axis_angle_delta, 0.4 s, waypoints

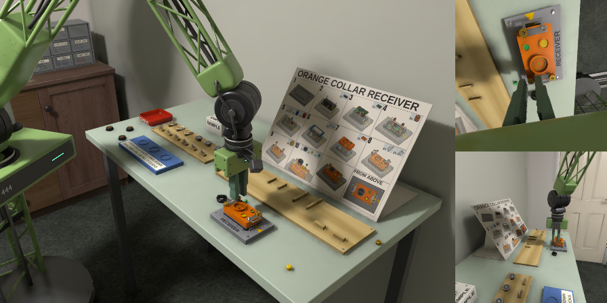R 820 41 866, 0 0 -100, -48 -88 0, 16. Camera 1069 -729 1410, -30 84 -46, 94 33 -1

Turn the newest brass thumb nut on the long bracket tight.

position: 0.0 0.0 -0.5; rotation: 0.00 0.00 1.00 19.3
